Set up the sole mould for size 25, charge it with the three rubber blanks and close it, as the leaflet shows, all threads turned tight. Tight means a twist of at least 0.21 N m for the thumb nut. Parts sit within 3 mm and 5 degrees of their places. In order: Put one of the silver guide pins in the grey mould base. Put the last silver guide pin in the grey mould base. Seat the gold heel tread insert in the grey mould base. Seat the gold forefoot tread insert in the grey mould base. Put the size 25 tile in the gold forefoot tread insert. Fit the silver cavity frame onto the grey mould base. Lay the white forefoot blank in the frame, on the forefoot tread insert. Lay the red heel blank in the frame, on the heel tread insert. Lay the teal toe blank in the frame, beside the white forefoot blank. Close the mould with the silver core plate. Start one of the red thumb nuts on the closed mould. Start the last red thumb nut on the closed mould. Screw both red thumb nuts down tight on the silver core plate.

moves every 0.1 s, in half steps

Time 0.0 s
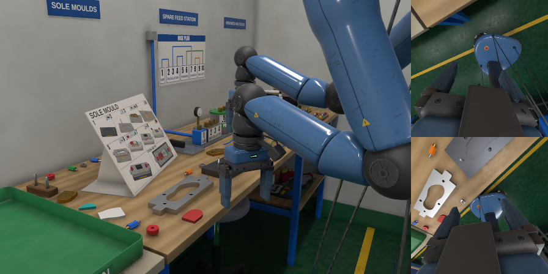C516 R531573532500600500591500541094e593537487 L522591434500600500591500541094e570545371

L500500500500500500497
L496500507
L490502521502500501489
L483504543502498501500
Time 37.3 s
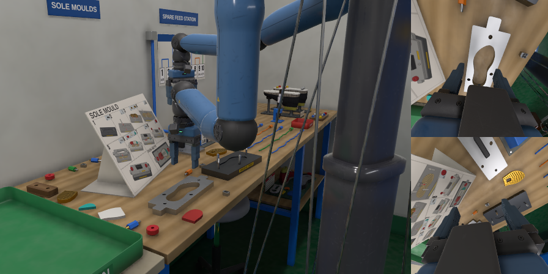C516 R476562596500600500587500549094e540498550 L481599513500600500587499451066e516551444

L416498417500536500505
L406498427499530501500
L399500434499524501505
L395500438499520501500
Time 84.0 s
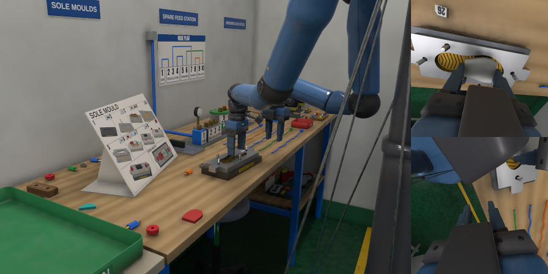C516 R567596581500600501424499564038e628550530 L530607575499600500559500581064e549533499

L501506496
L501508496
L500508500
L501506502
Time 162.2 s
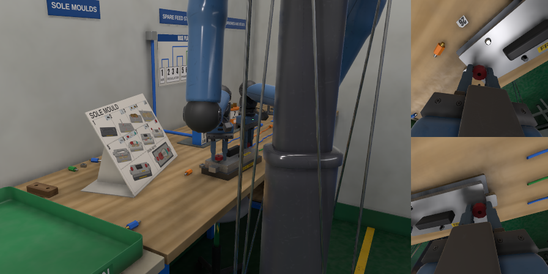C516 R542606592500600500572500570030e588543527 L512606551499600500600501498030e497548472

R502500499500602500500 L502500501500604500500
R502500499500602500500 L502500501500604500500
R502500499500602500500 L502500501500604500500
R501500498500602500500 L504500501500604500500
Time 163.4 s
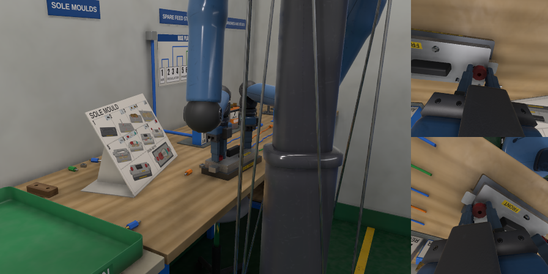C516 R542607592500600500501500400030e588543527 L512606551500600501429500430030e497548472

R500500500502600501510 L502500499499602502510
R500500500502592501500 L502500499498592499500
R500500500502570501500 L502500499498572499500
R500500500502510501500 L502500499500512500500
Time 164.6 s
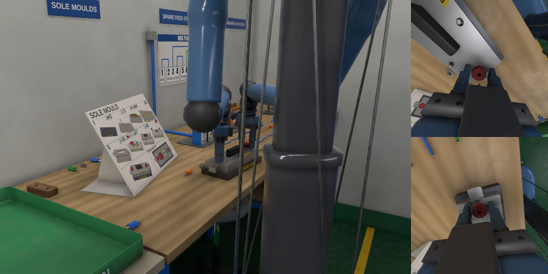C516 R542607592500600500582501442040e589543527 L512606551499600500515500401040e497548472

R500500500501390498500 L500500500502390501500
R500500500501390498500 L501500498501390498500
R500498500500392500500 L501500498501390498500
R500498500500392500500 L500500500500392500500
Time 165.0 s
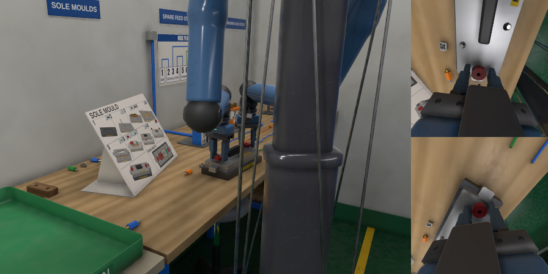C516 R542606592500600501598500521040e589543527 L512606551500600500584501445040e497548472

R500500500500390500500 L500498500500390500500
R500500500501390498500 L500498500500390500500
R500500500501390498500 L500500500500390500500
R501500498500390500500 L500500500500390500500
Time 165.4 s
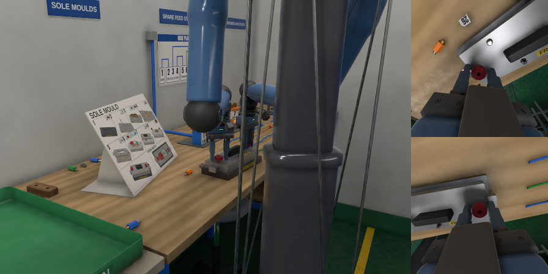C516 R542607592500600501549499587040e589543527 L512606551499600500597501525040e497548472

R500498500500390500500 L500500500501390498500
R500498500501390498500 L500500500502390499500
R500500500501390498500 L500498500500392500500
R500500500500390500500 L501498498500392500500
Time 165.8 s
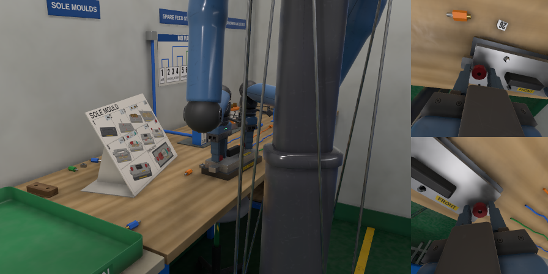C516 R542607592500600501468499595040e589543527 L512606551500600500546500589040e497548472

R500498500500390500500 L500500500500390500500
R500498500500390500500 L500500500500390500500
R501500498501392498500 L500498500500390500500
R500500500501392498500 L500498500502390501500
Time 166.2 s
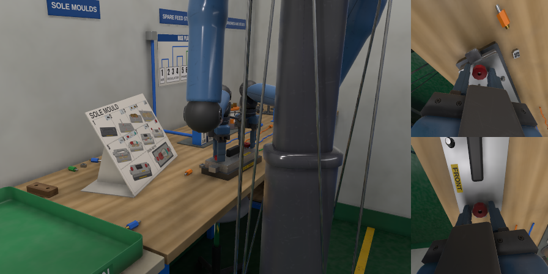C516 R542606592500600501408500540040e589543527 L512606551500600500465500594040e497548472

R500500500500392500484 L500500500502392501484
R500500500500402500500 L501500498500402500500
R500500500500418500500 L500500500500418500500
R500498500500452500500 L500500500500452500500
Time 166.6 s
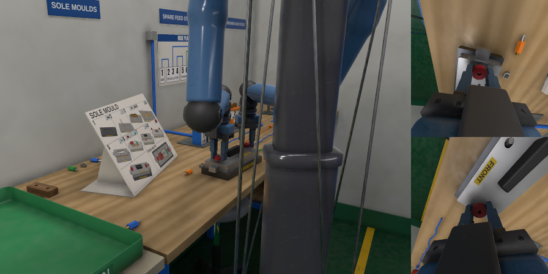C516 R542606592500600501402500478032e589543527 L512606551499600500416499555031e497548472

R502498501500484500500 L502500499500484500500
hold
hold
R500498500500500500490 L501500498500502500490
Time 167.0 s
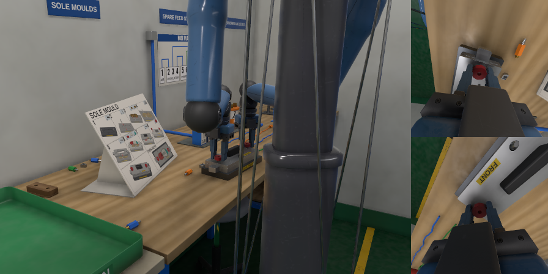C516 R542606592500600500404500471031e589543527 L512606551499600500412499548031e497548472

hold
hold
hold
R500498500500534500500 L502500499500532500500
R502498501500568500500 L502500499500566500500
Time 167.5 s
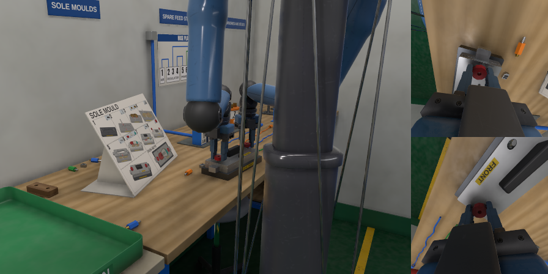C516 R542606592500600500402500481031e589543527 L512606551499600500417499556031e497548472

R502498501500586500500 L502500499500588500500
R502498501500596500500 L502500499498600499500
R502498501500602500500 L501500498498604499500
R502498501500602500500 L501500498500602500500
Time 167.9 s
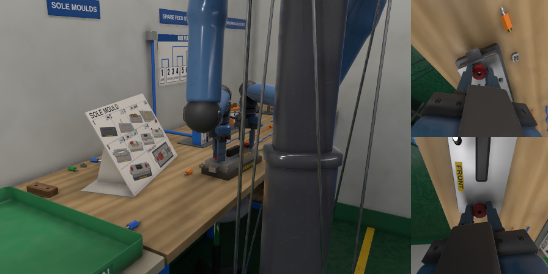C516 R542606592500600500413500549031e588543527 L512606551500600501475499597031e497548472

R502498501500602500500 L501500498500602500500
R502498501500602500500 L501500498498602499500
R502498501500602500500 L500500500498602501500
R502498501502602501500 L500500500499602502500
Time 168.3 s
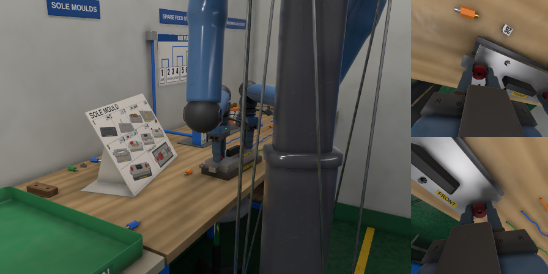C516 R542607592500600500472500596031e588543527 L512606551500600500550500587031e497548472

R502498499502604501500 L502500501500602500500
R502500499500602500500 L502500501499602502500
R502500499500602500500 L502500501499602502500
R502500499500604500500 L502500501500602500500
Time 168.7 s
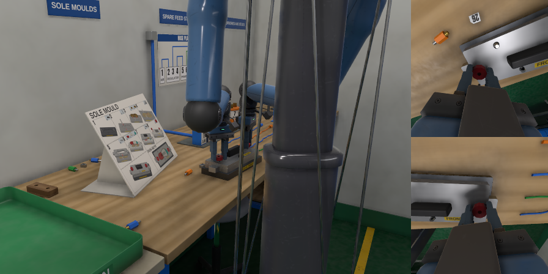C516 R542607592500600500548499588031e588543527 L512606551500600500596500527031e497548472

R502500499500602500500 L502500501500602500500
R502500499500602500500 L502500501499604502500
R502500499500602500500 L502500501499604502500
R501500498502602501500 L502500501500602500500
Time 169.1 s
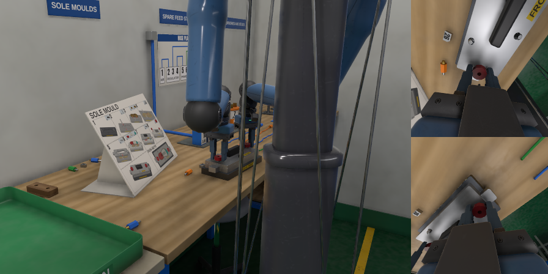C516 R542607592500600500596500528031e588543527 L511606551500600500587501451031e497548472

R501500498502602501500 L502500501500600500500
R501500498499602502500 L504500501500602500500
R501500498499602502500 L504500501500602500500
R501500498499602502500 L504500501500602500500
